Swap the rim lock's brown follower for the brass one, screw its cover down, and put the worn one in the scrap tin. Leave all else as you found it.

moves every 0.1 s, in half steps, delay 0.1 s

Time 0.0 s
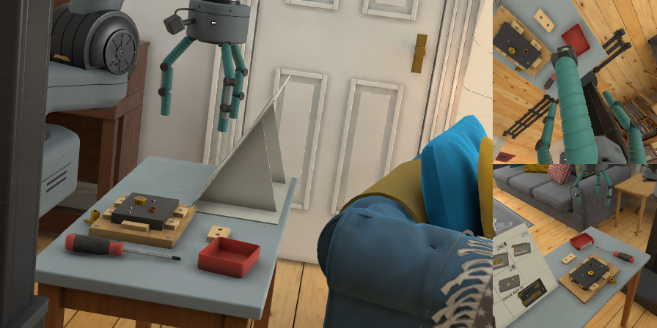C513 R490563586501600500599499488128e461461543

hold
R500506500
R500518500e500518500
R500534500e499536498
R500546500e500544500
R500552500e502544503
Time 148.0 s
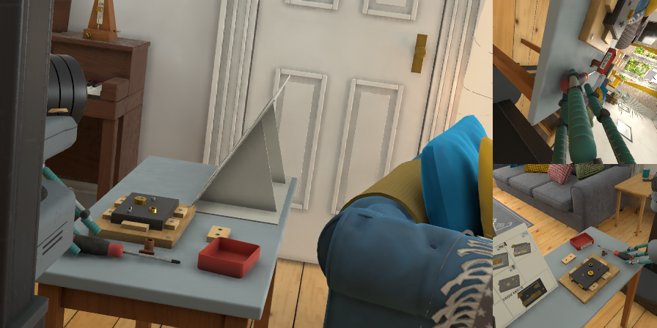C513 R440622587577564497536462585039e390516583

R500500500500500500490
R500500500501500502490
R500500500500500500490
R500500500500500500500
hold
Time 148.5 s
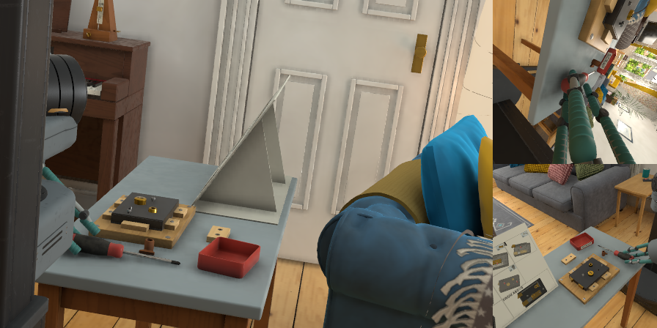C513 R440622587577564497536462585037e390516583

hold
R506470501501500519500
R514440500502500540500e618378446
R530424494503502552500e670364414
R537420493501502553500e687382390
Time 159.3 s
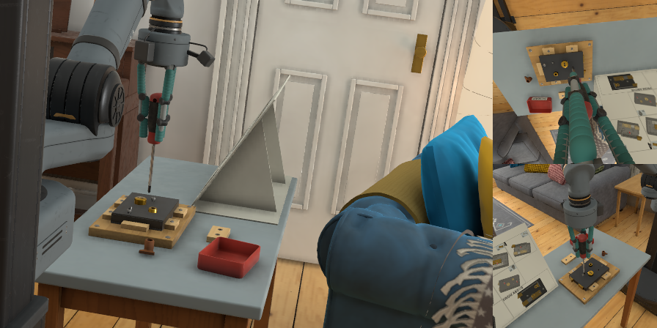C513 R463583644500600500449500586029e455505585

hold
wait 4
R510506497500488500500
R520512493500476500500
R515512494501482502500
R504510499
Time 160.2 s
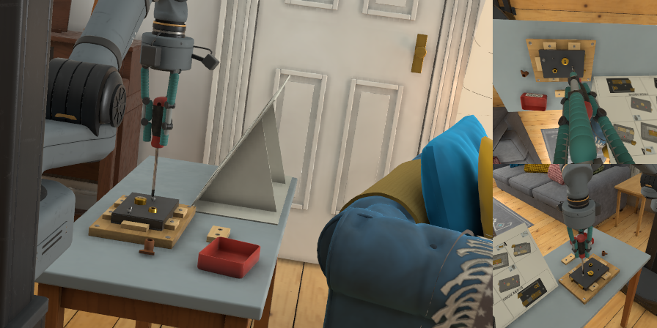C513 R465585643500600500439500580029e456505585

R498510501
R498510501499508498500
R500512500499550498500
R500512500498594501500e503504500
R501512502498614501500e504508502
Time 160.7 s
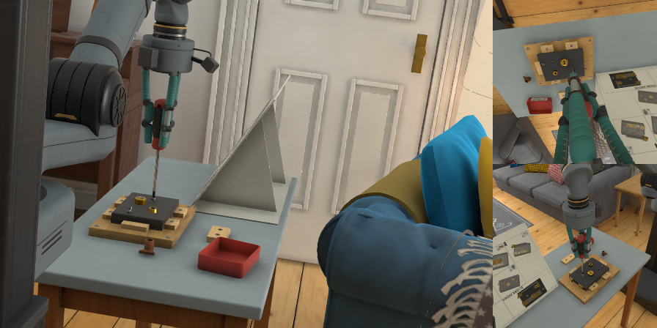C513 R465585643500600501461500592028e457505585

R500512503498616501500e501506504
R500510503497618500500
R498510501499618498500
R501510502500618500500
R501510502500618500500
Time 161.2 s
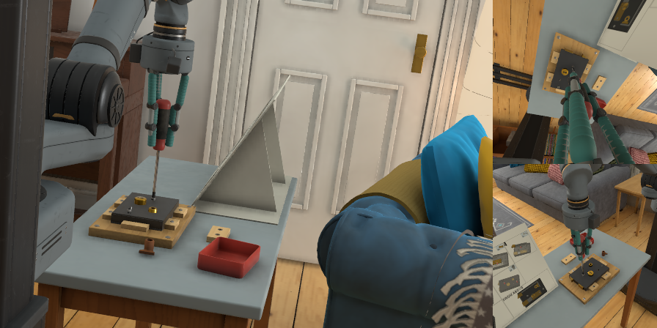C513 R465586643501600501564499577028e456505585

R502510503498618501500
R501510502498618501500
R501510502500618500500
R501510502499618498500
R501510502497620500500
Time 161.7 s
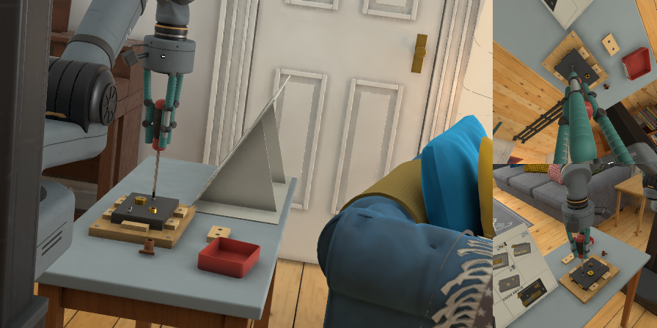C513 R466586643500600501597500477028e455504586

R501510502500620500500
R502510499500618500500e502498499
R500510500500616500500e501500502
R501510502500618500500e498498501
R500510500499618498500
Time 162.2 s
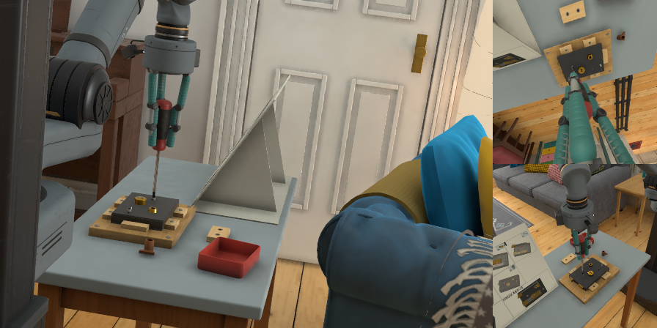C513 R466586643500600500523500403028e454504586

R500510500499618498500
R500510500499618498500
R500510500500618500500
R500510500500618500500
R500510500497618500500
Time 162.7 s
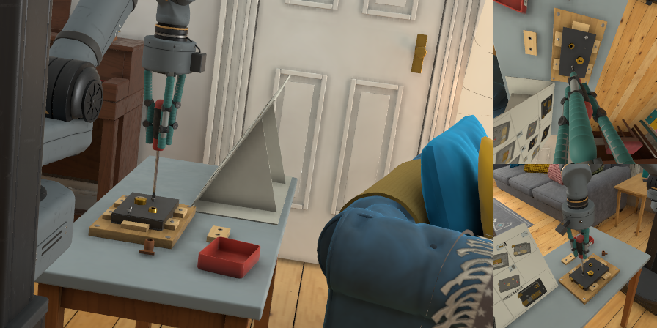C513 R466586643500600501423500436028e452503586

R498508501497610500500
R500500500499570498500
R500492500500518500500
R503490500500454500500
R503492500500406500500
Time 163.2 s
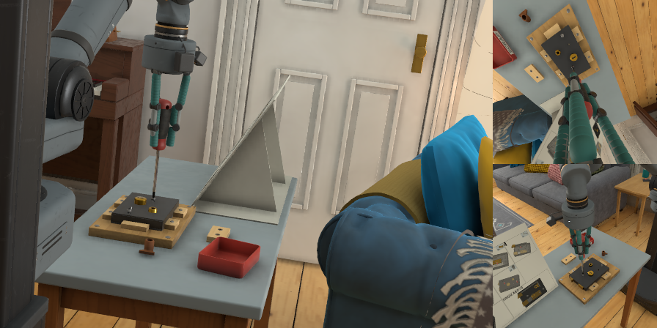C513 R466585643500600500401500487028e450503587

R500498500500388500500
R500502503501384502500
R500500503501382502500
R500500500501382502500
R500500500501382502500
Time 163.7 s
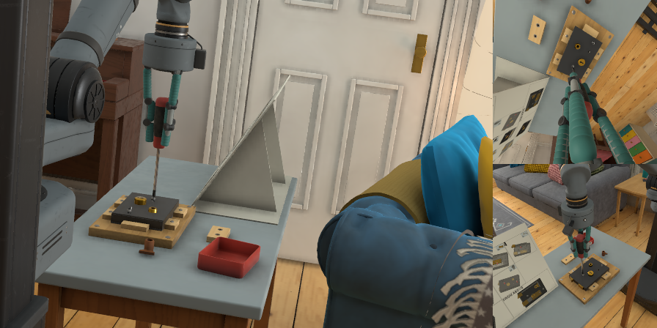C513 R466585643500600500464500407028e452503586

R501500502501384502500
R500498503500384500500
R498498501500384500500
R497500500500382500500
R500500500501382502500
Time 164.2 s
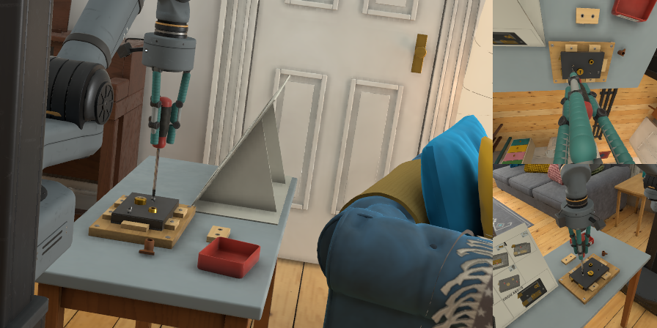C513 R466585644500600500568500427028e454504586

R500500500500382503500
R500500500498382501500
R497502500500382500500
R497500500501382502500
R499498498501382502500
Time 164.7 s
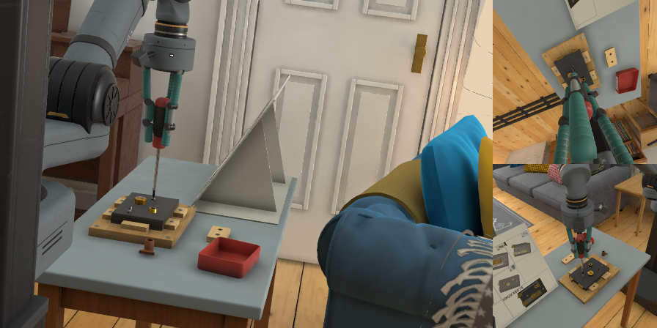C513 R465585644500600500595500530028e455505586

R500500497500382500500
R500500497500382500500
R499500498500382500500
R500500500501382502500
R502500499501390502500
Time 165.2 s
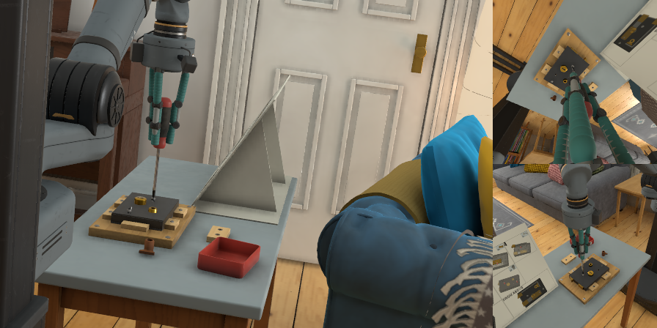C513 R465585643500600500514500599028e456505585

R500498497500432500500
R499498498
hold
R500500500500500500500
hold
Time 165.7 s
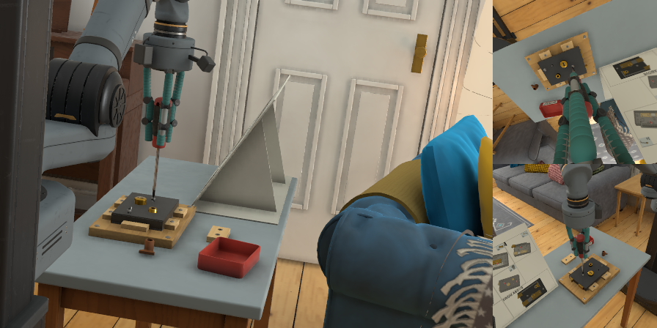C513 R465585643500600500473500596028e457505585

R500500500
R501504502
R501510502
R501510502
R502510499500506500500
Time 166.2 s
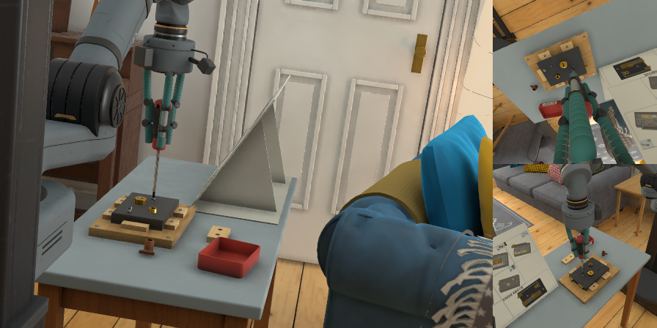C513 R465586643500600500473500596028e457506585

R503510500500548500500e506506498
R501510502499594498500
R501510502499614498500
R501510502499620498500
R502510503500620500500
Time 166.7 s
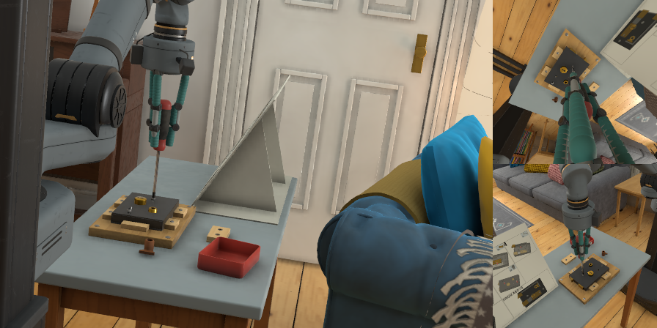C513 R465586643500600500541500591028e457506585

R504510502498620501500
R502510503500620500500
R501510502499620498500
R501510502499618498500
R503510500499618498500
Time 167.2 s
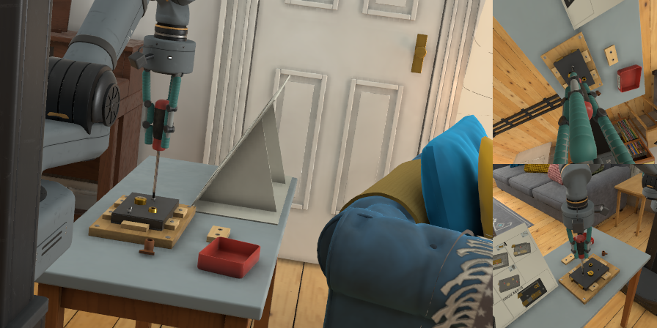C513 R466586644500600500600500502028e456505586

R503510500500620500500e503500500
R503510500500620500500
R503510500500620500500
R501508502499618498500
R501508502499618498500
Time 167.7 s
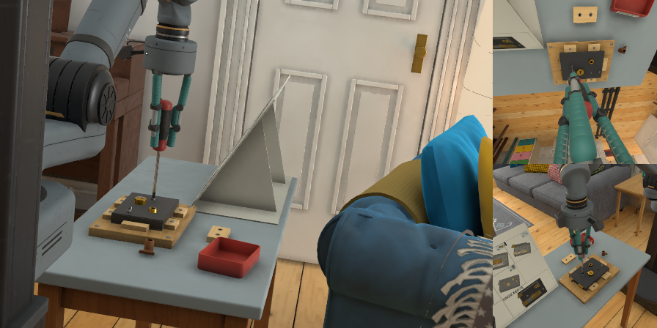C513 R466586643499600500546501411028e455504586

R503510500499620498500
R503508500499620498500
R500508500499620498500
R500508500499620498500
R500508500499620498500
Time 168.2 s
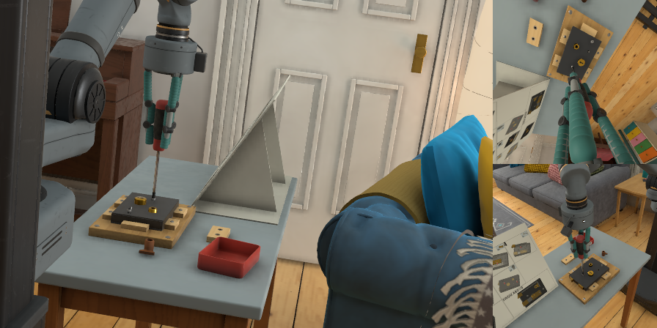C513 R466586643499600500440500420028e453503587

R500508500499620498500
R500508500499610498500
R501500502499570498500
R501492502499518498500
R501490502500454500500
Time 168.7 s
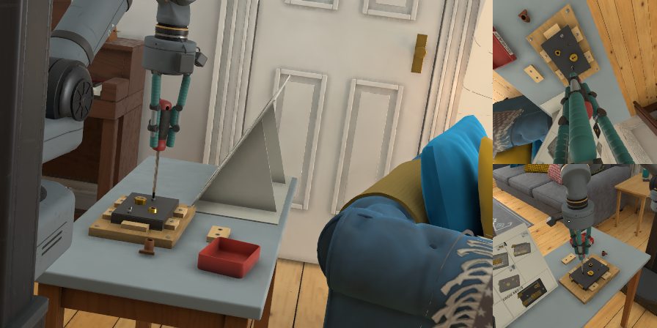C513 R466586643500600500400500494028e450503587

R503492500502406499500
R502498499501386502500
R501500502501384502500
R501500502501384502500
R500500500501384502500
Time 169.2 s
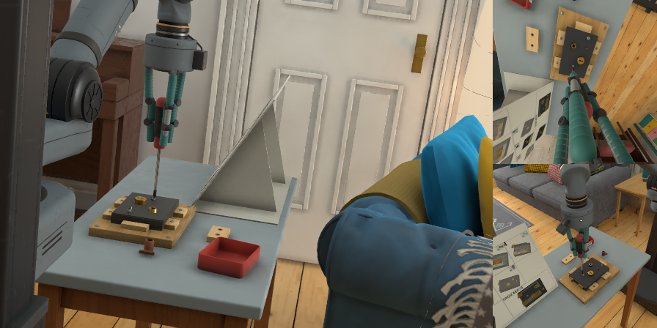C513 R467585643500600500444500417028e452503586

R498500501500384500500
R498500501500382500500
R498500501501382502500
R501500502501382502500
R500500500501382502500
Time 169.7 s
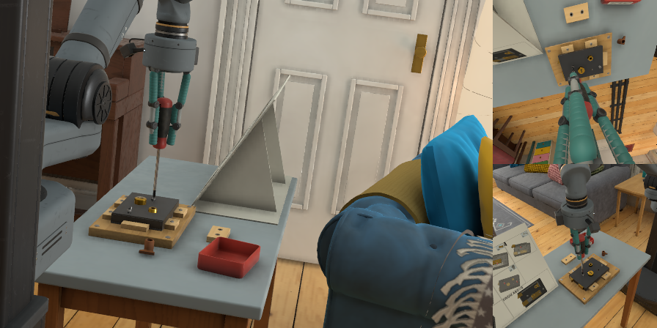C513 R466585644500600500550500413028e454504586

R500500500500382500500
R498498501500382500500
R498498501498382501500
R499500498498384501500
R499502498501384502500
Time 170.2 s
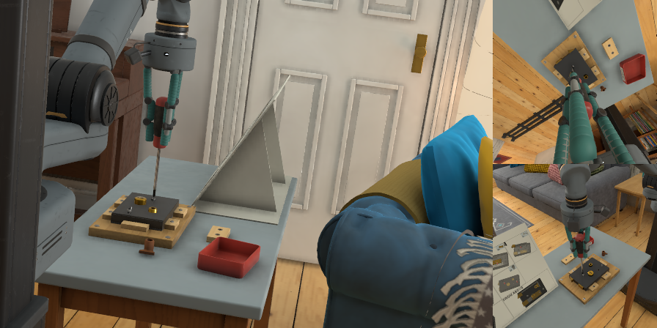C513 R466585644500600500600500508028e455505586

R499500498501382502500
R499498498500382500500
R500500500500382500500e508508497
R499500498500382500500
R500500497501382502500
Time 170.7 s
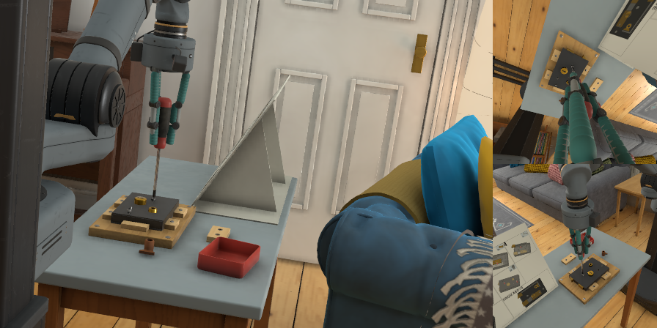C513 R466585644500600500536500593028e457506585

R499500498501390502500
R500500500500434500500
R500500500500478500500
R500500500500496500500
hold
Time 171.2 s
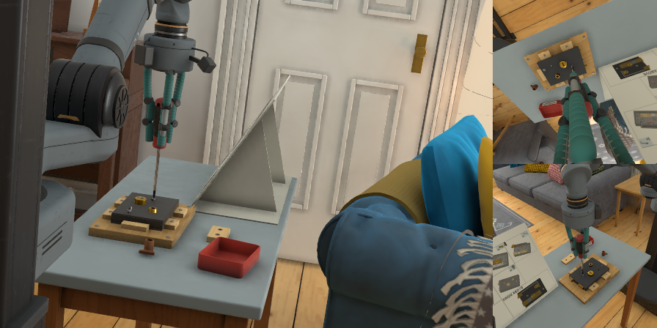C513 R466585643500600500473500596028e457506585

hold
R500504500
R502508499
R502510499
R502510499500508500500
R501510502499548498500
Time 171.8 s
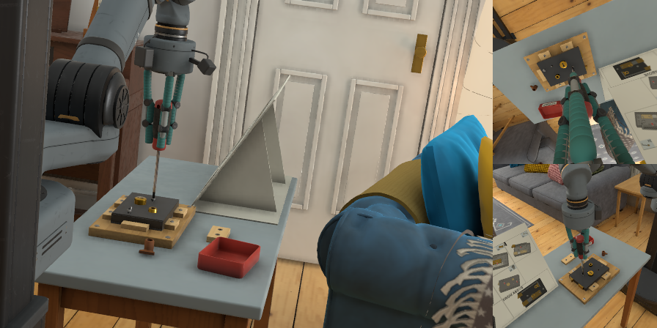C513 R466586643499600500473499596028e458506585

R501510502497594500500
R501510502497614500500
R503510500499618498500
R503510500499618498500
R503510500497620500500
